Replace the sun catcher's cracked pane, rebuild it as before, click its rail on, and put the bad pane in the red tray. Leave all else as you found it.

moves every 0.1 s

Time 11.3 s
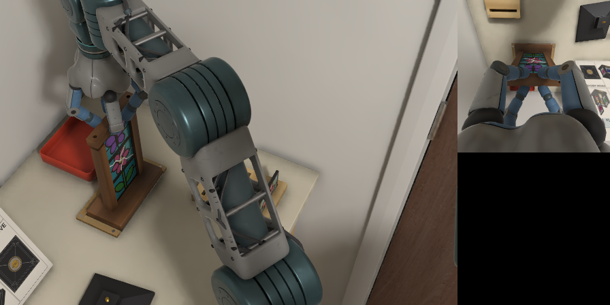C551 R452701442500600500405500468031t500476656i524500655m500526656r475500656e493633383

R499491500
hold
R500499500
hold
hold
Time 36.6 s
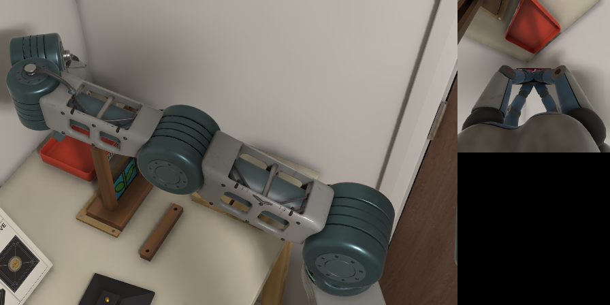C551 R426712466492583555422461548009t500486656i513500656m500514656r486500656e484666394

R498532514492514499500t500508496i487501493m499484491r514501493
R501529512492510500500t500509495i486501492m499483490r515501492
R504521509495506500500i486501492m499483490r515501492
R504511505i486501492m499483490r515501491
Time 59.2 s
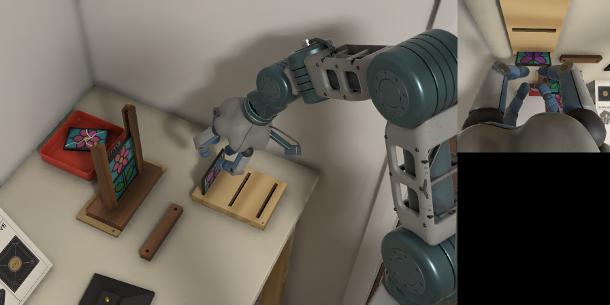C551 R499732448460589520412468464031t500475657i525500657m500526658r475500657e558628390

hold
hold
R498502501498500497500
R496504502496500493500
R494508503495501489500
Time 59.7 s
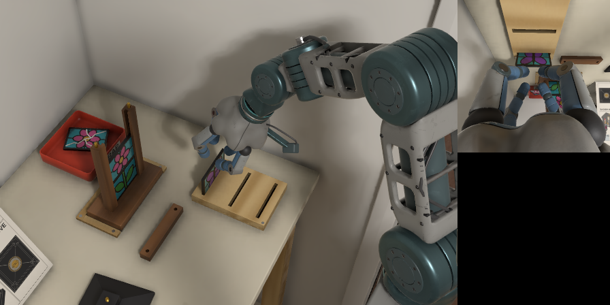C551 R498733448464592517411471465031t500475657i525500657m500526658r475500657e556629392

R493509503494501486500
R494510503493501485500
R495511502493500485500
R496512501493500485500
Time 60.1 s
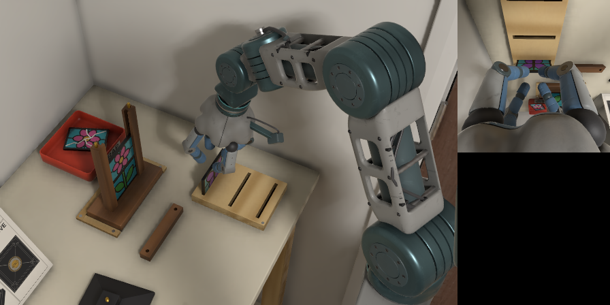C551 R497737449484598508406487468031t500475657i525500657m500526658r475500657e545632398

R496512501493501486500
R497513501495501489500
R499513500497500493500
R500511500
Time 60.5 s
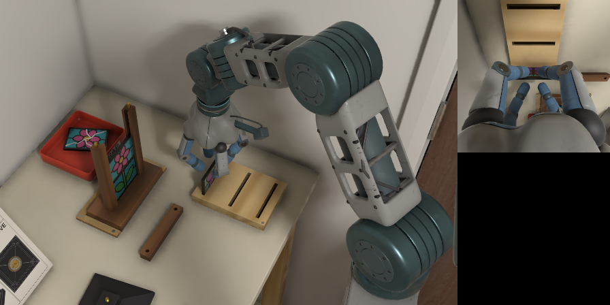C551 R496743449499600500405499469031t500475657i525500657m500526658r475500657e535637404

R501510500
R500506500
hold
hold
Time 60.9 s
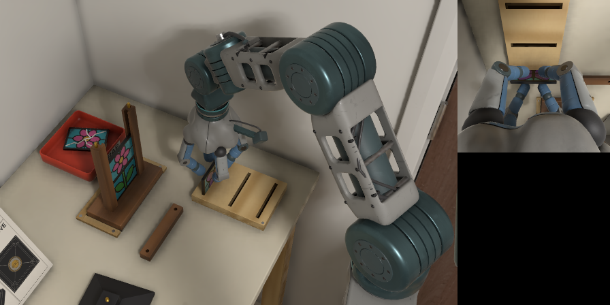C551 R496745450500600500405500469031t500475657i525500657m500526658r475500657e534638405

R500500500t500506500i494500500m500494500r506500500
Rt500504499i498500499m500497499r502500499
Rt500505498i492500497m500491497r508500497
Rt500505500i495500500m500495500r505500500
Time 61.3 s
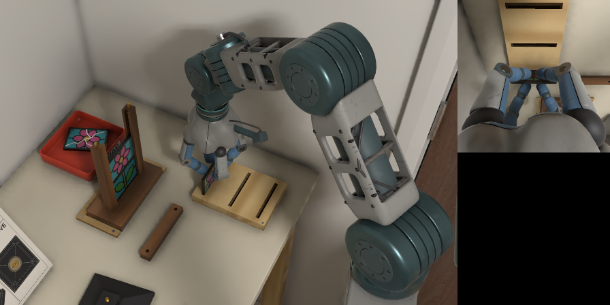C551 R496745450500600500405500469020t500480656i520500656m500519656r481500656e534638405

Rt500503501i497500501m500497501r503500501
Rt500503501i498500501m500498501r502500501
Rt500504501i497500501m500496501r504500501
Rt500503500i496500500m500496500
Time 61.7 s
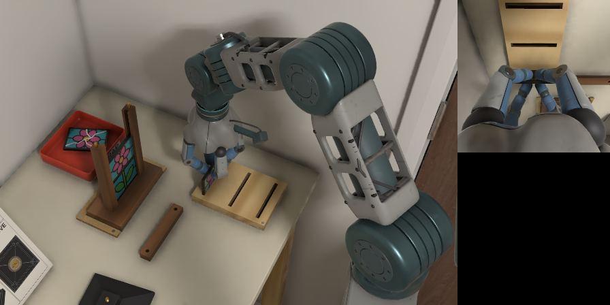C551 R496745450500600500405500469013t500484658i517500658m500516658r484500658e534638405

Rt500504498i495500497m500494497r506500497
Rt500507494i489500493m500488492r512500492
Rt500509494i487500492m500486491r514500491
Rt500509495i486500493m500486492r514500492
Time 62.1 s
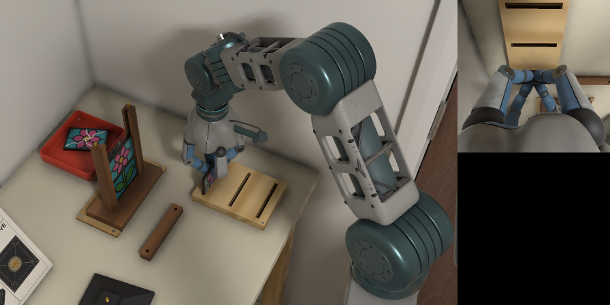C551 R496745450500600500405500469009t500486656i514500656m500514656r486500656e534638405

Rr514500492
Ri487500492m500486492
hold
hold
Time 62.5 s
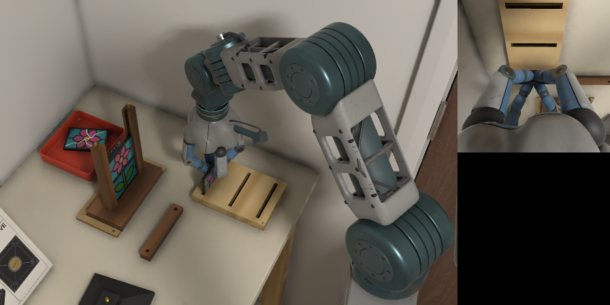C551 R496745450500600500405500469009t500486656i514500655m500514656r486500656e534638405

R500493500
R500484500
R498471498501500502500
R497462496502500504500
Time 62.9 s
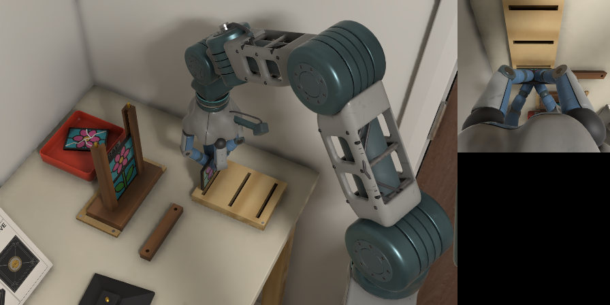C551 R495737449498600501405498469009t500486656i514500655m500514656r486500656e536635402

R495461493504500508500
R493465492506500512500
R492470491507500515500
R491473491507500516500
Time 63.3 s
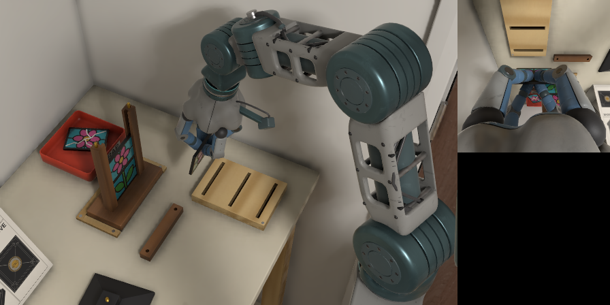C551 R492722446480597511406484469009t500486656i514500655m500514656r486500656e546628392

R490475490507500516500
R489474490507499516500
R485471489507499515500i487499494r514499492
R480467487506500512500
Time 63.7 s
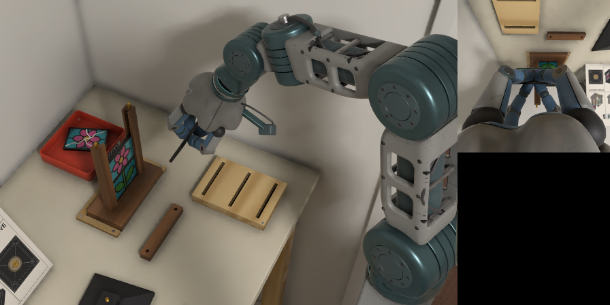C551 R486710442460589521412468465009t500486656i514500656m500514656r486500656e557624382

R474465487503500507500
R469463488501499503500
R463465491499499499500
R460469494498499497500
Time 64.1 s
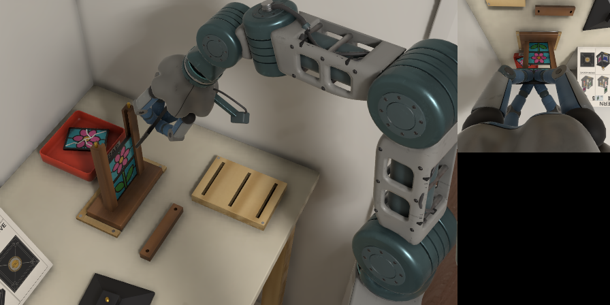C551 R472695437457588521413466464009t500486656i514500656m500514656r486500656e556623378

R459477500498500495500
R463485505497500494500
R473492507498500495500e471508517
R484497505e484506511
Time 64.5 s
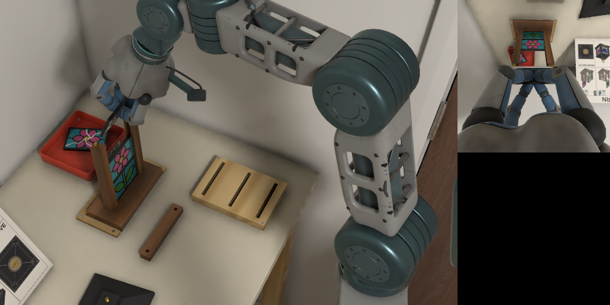C551 R458690439464591518411471465009t500486656i514500656m500514656r486500656e542625385

R494499503500500500500i487499493r514499492
R497500502500500500500i487499493r515499492
R498500501i487499493r515499492
Ri487499493r515499492
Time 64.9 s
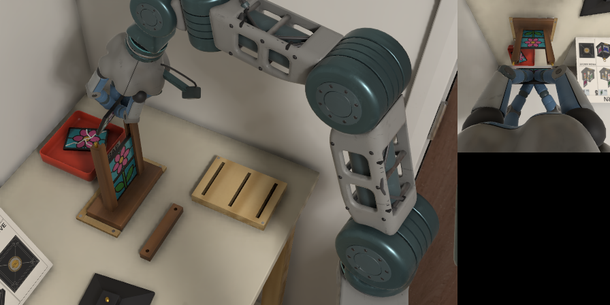C551 R457689440464591518411471465009t500486656i514500656m500514656r486500656e539626386

Ri487499493r514499492
R499500500i487499493r514499492
Ri487499493r515499492
Ri487499493r515499492
Ri487498493r515499492
Ri487498493r515498492
Ri487498493r515498492
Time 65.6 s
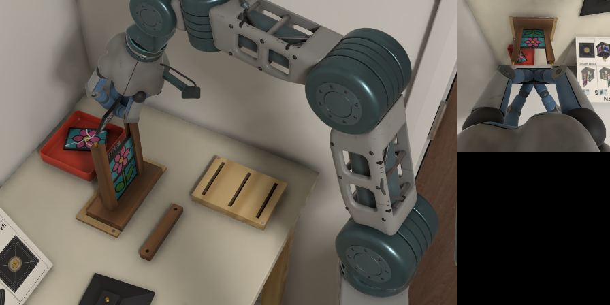C551 R457689440464591518411471465009t500486656i514500656m500514656r486500656e539626386

R500502501499500499500i487498493r515498492
R499507502498500498500i487498493r515498492
R497510503497500496500i487498493r515498492
R497510503497500494500i487498493m500487493r515498492
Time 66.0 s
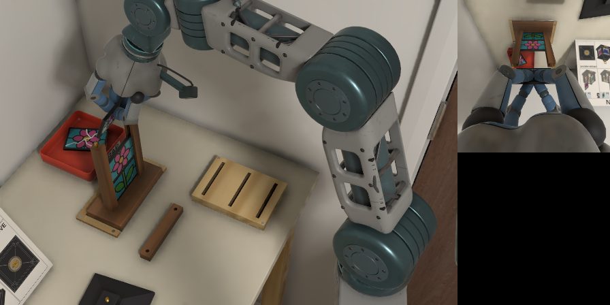C551 R456692440468593515410474466009t500486656i514500656m500514656r486500656e537627388

R497509502497501494500i487498493r515498492
R497508501498500495500i487498493r515498492
R497505502497500493500i487498493r515498492
R495502502495500489500i487498493r515498492
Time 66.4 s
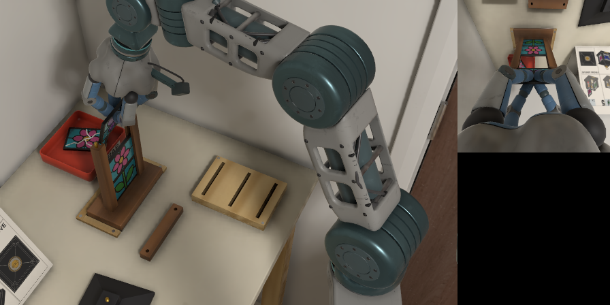C551 R455695441477597511407482468009t500486656i514500656m500514656r486500656e530629392

R493501503494500486500i487498493r515498492
R492501504493500485500i487498493r515498492
R493502504494500487500i487498493r515498492
R494504503495500490500i487498493r515498492
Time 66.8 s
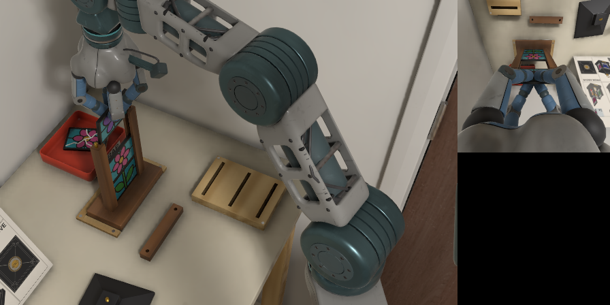C551 R453696442496600501405497468009t500486656i514500656m500514656r486500656e514635398

R496504501497500494500i487498493r515498492
Ri487498493r515498491
Ri487498493r515498491
Ri487498493r515498491
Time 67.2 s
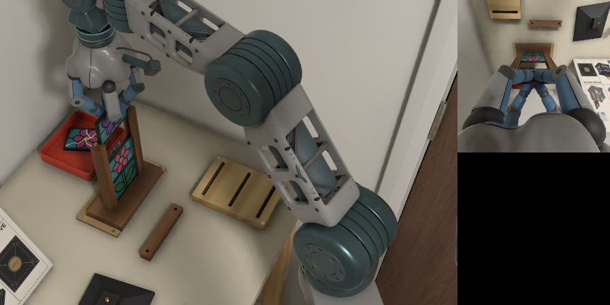C551 R452697442500600500405499468009t500486656i514500656m500514656r486500656e510638400

Ri487498493r514498492
R500501500i487498493r514498492
R500506500i487497493r515498492
R500512500i487497493r515497492
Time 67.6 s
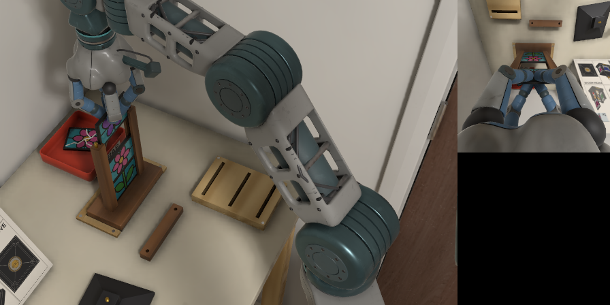C551 R452698442500600500405499468009t500486656i514500656m500514656r486500656e510638400

R500520500i487497493r515497492e501507503
R500524500i487497493r515497491
R500521500i487497493r515497491
R500516500t500509495i487497493r515497491
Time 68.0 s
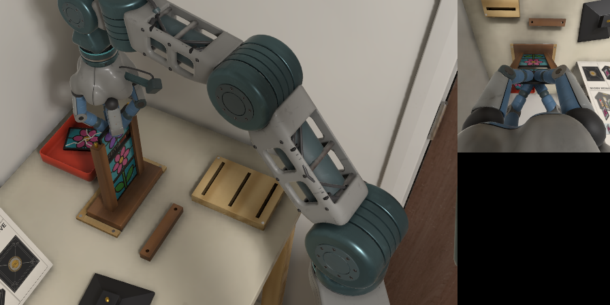C551 R452707443500600500405500468009t500486656i514500656m500514656r486500656e510640400

R500511500i487497493r515497491
R501508500i487497493r515497491
R500505500i487497493r515497492
Ri487497493r515497492
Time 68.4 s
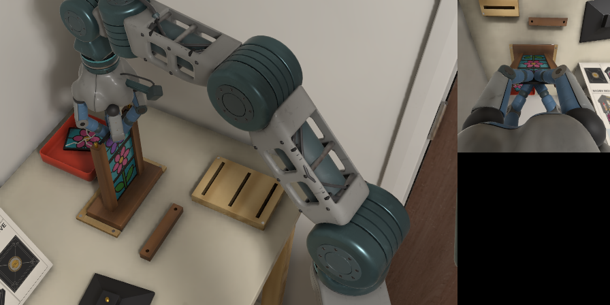C551 R452710443500600500405500468009t500486656i514500656m500514656r486500656e510641401

Ri487497493r515497491
Ri487497493r515497491
Ri487497493r515497491
Rt500505498i493499497m500493497r508499496
Rt500501500i501500500m500500501r500500501
Rt500498500i502500500m500502500r498500500
Rt500496500i504500500m500504500r496500500
Rt500492500i508500500m500508500r492500500
Rt500491501i509500501m500509501r490500501
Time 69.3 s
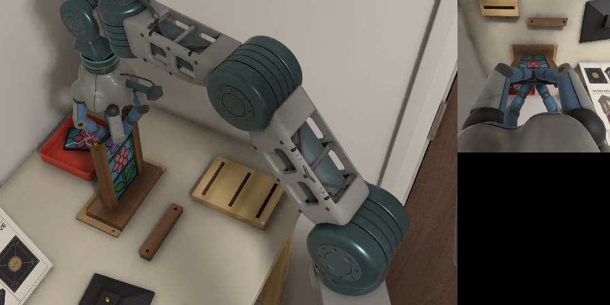C551 R452710443500600500405500468022t500479656i520500656m500520657r480500657e510641401

Ri506500501r493500501
hold
R500495500m500501500
R500488500
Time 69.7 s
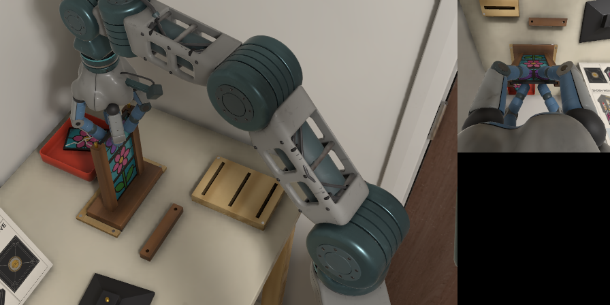C551 R452709443500600500405500468031t500475657i524500657m500525657r475500657e510641401

R501480498
R502472497
R505473492502500503500
R511483483504500507500
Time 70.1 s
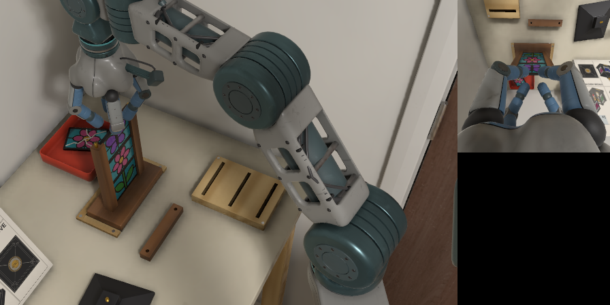C551 R453699440497600502405497468031t500475657i524500657m500525657r475500657e513637398

R516494478505500511500i501500500m500501500
R517502477506500514500
R515509478507500515500t500498500i503500500m500502500r498500500
R514511479507500516500m500502500
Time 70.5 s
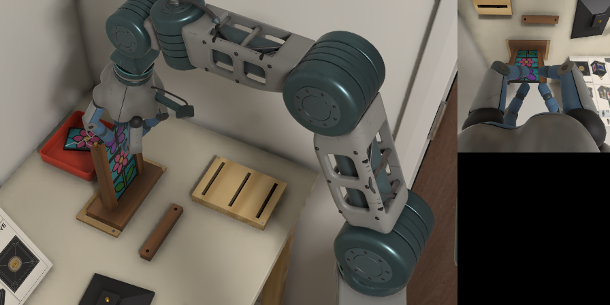C551 R459701431477597512407482467033t500474657i526500657m500526657r474500657e533628388

R514513480507500516500t500496500i504500500m500504500r496500500
R515517480507500516500
R517523477506500513500t500494500i506500500m500506500r493500500
R519531475504500508500m500505500
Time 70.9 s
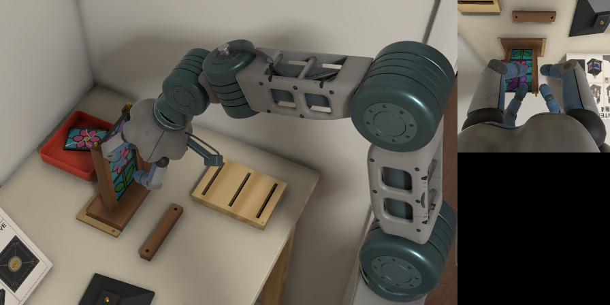C551 R465709422458588521412467465044t500468657i531500657m500531657r469500657e550624378

R518538477t500494500i506500500m500506500r494500500
R516544482
R512544490499500499500
R506541500498501496500e480510511
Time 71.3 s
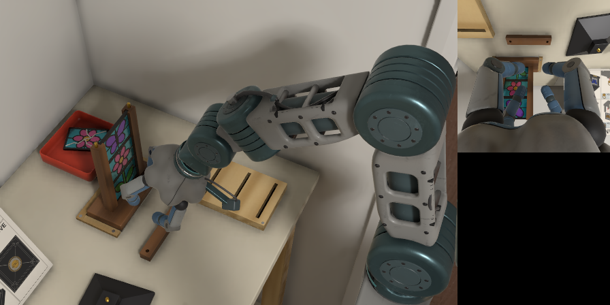C551 R471727416458588522412467465053t500464657i536500657m500536657r464500657e551624377

R502532507497501495500
R500520507
R499510505
R499504503
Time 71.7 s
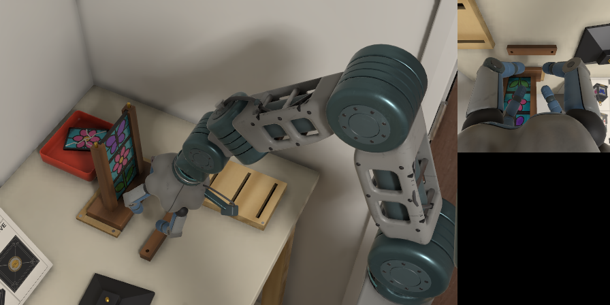C551 R471735418461590520411469467053t500463657i536500657m500536657r464500657e544628381

R499502502
hold
hold
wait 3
R500504502498500496500
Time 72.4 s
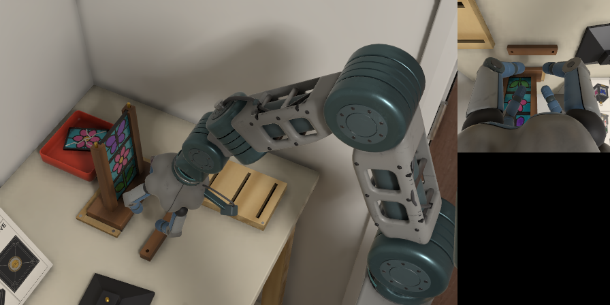C551 R471735419461590520411469466053t500463657i536500657m500536657r464500657e544628382

R501509505496500492500
R501515507495500489500
R501518506494500487500
R501520505493500486500
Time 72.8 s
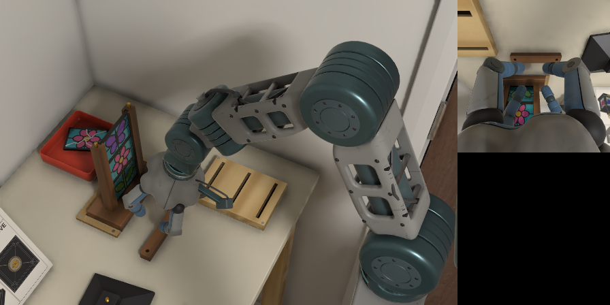C551 R472741421475596513407480468053t500463657i536500657m500536657r464500657e536631386

R500521505492500485500
R500521504493500485500
R499521502494500487500
R499519501496500491500
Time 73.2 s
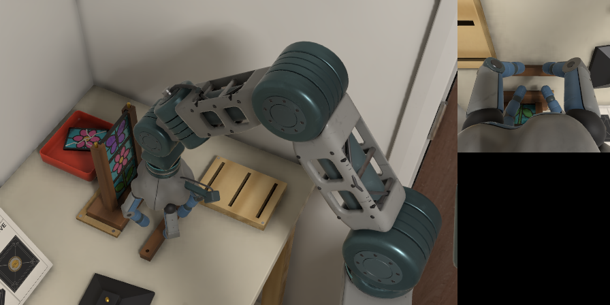C551 R472750422495600502405496469053t500463657i536500657m500536657r464500657e523637393

R500516501497500495500
R500513500499500498500
R500510499
R500506500
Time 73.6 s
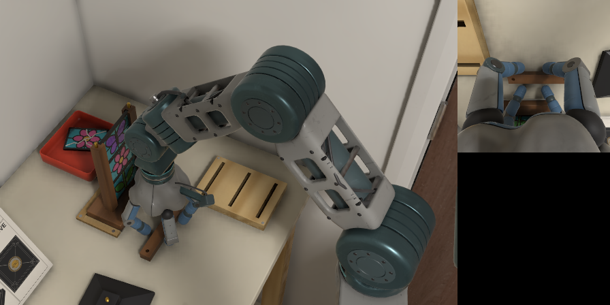C551 R472756422500600500405500469053t500463657i536500657m500536657r464500657e518641396

hold
hold
Rt500505500i495500500m500494500r506500500
Rt500511500i489500500m500489500r511500500
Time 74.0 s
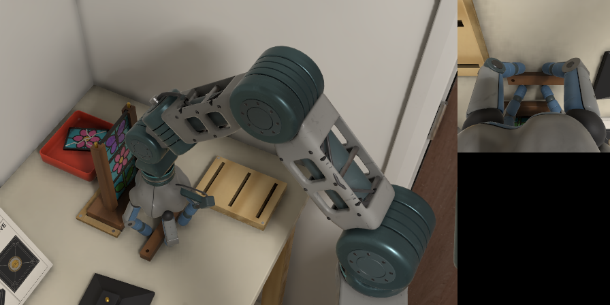C551 R473756422500600500405500469048t500466657i534500657m500533658r467500657e517641396

Rt500506500i495500500m500495500r505500500
Rt500506498i490500497m500489496r511500496
Rt500515494i477500490m500476489r524500489
Rt500523488i465500480m500465480r535500480
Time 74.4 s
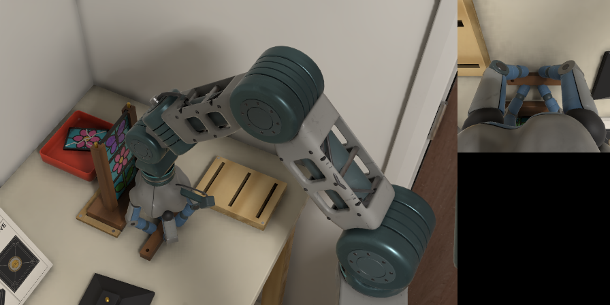C551 R473756422500600500405500469031t500474656i525500656m500524656r476500656e517641396

Rt500523488i466500479m500466480r533500480
hold
hold
R500492500t500520490i467500480m500467480r531500481e506499498
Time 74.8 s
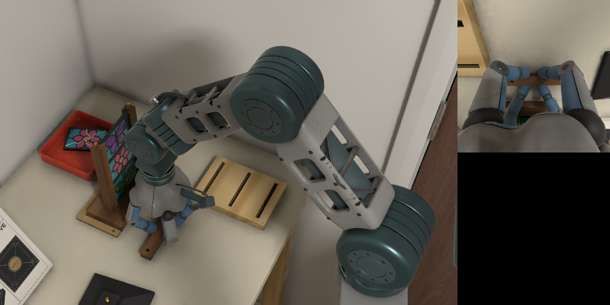C551 R473756422500600500405500469028t500477655i524500656m500524656r477500655e517641396

R500482501t500519490
R500470504502500504500
R500463506504500509500
R500462507506500513500
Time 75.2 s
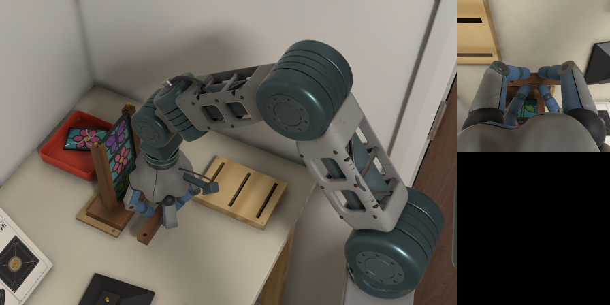C551 R472743424491600504405493469027t500477654i524500656m500524656r479500655e525636393

R500466508508500515500
R499470508509499517500
R499471507508499517500
R498468509508500517500t500517492m501467480r528500483
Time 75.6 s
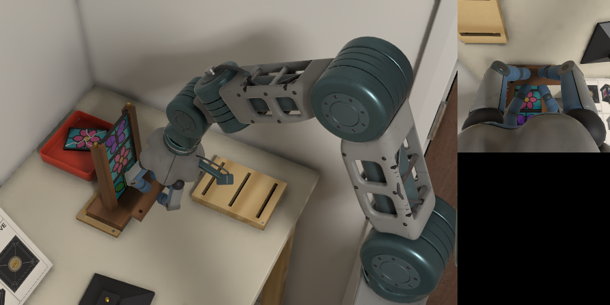C551 R471730428468593516409475467026t500478654i524500656m500524656r480500654e541629386

R495465511507500514500
R492461513502499505500m501467479
R489459516497499496500m501467479
R486464516494500488500i467501479m502467479
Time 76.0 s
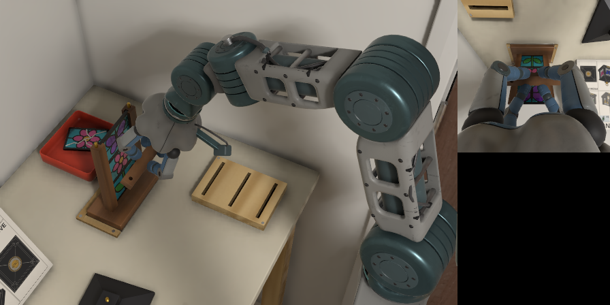C551 R468713434464592518411472465027t500477655i524500656m500524656r479500655e547626384

R485471515492500484500m502467479
R484475514492500482500i467501479m502467479r528501482
R482478515492500482500i467501479m502467479r529501482
R478480515492500483500i467501479m502467479
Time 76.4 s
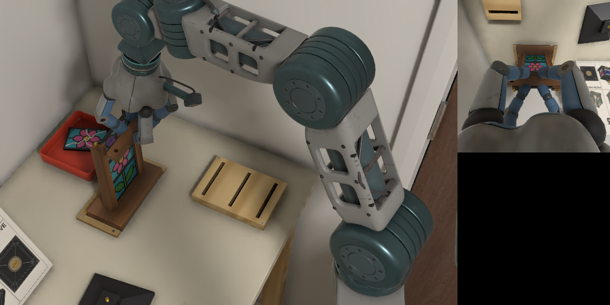C551 R462702440487599506406490468028t500477655i524500656m500524656r478500655e530630392

R474484516493500485500i467501479m502467479
R478491513495500489500i467501479m502467479r530501481
R485497507i467501479m502467479r530501481
R492499503499500498500i467501479m502467479r530501481
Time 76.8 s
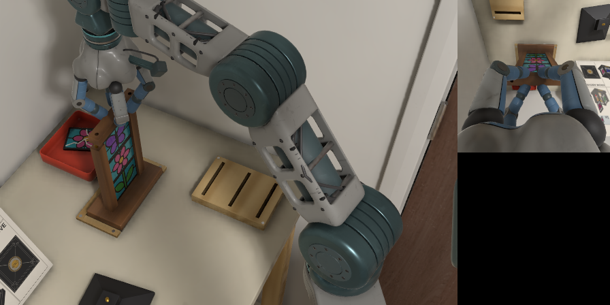C551 R454699444500600500405500468029t500476655i524500656m500523656r477500656e511638400

R496499501i467501479m502467479r531501481
R497500501i467501479m502467480r531501481
Ri467501479m503467480r531501481
Ri467501479m503468480r531501481
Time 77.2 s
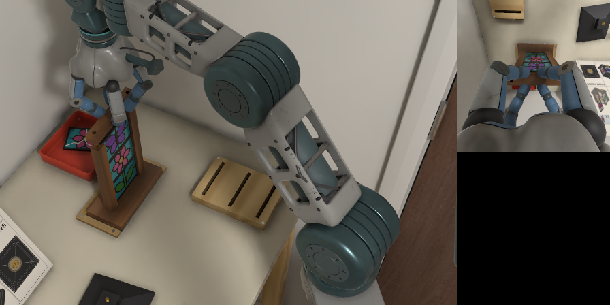C551 R453699445500600500405500468029t500476655i524500656m500523656r477500656e509639400

Rm503468480
Rm503468480
R500500500m503468480
Rm503468480
Rm503468480
Rm503468480
R499502500m503468480
R499505501501501501500m503468480
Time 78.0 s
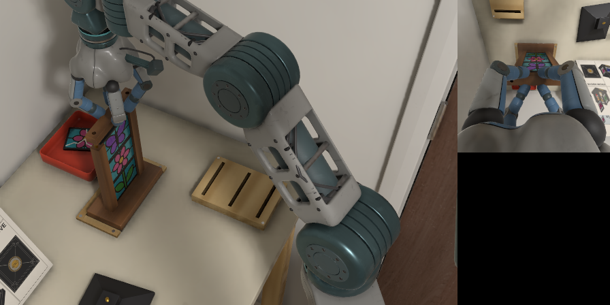C551 R453699445500600500405500468029t500476655i524500656m500523656r477500656e509639400

R499506501m503468480
R500505500m503468480
R500505500m503468480
R500506500m503468480
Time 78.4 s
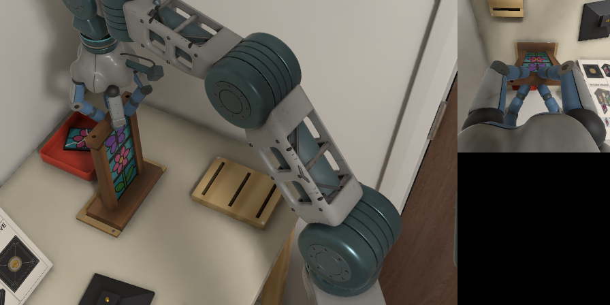C551 R453702445500600501405500468029t500476655i524500656m500523656r477500656e510639400

R500505500m503468480
R500504500m503468480
R500503500m503468480
Rm503468480
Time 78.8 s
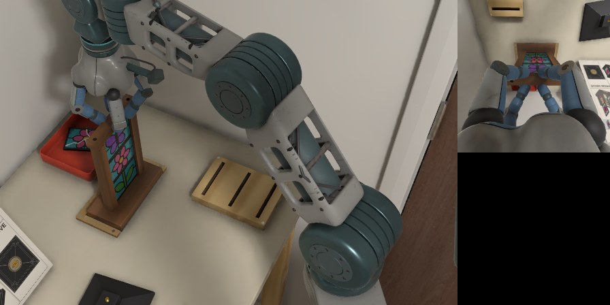C551 R453703445499600500405500468029t500476655i524500655m500523656r477500656e510639400

Rm503468480
R500500500m503468480
Rm503468480
R500501500m503468480
R500503500m503468480
R500506500m503468480
R500507500m503468480
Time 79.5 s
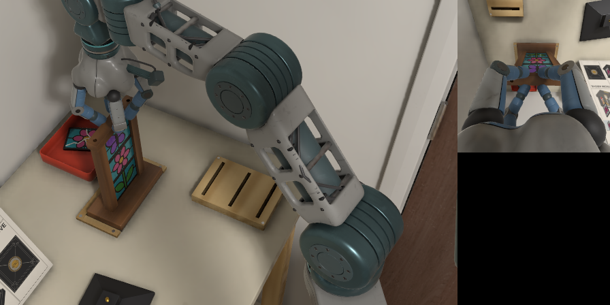C551 R453704445499600501405500468029t500476655i524500655m500523656r477500656e510639400

R500509500m503468480
R500512500m503468480
R500513500m503468480
R500513501t500520489i468500481r532500480
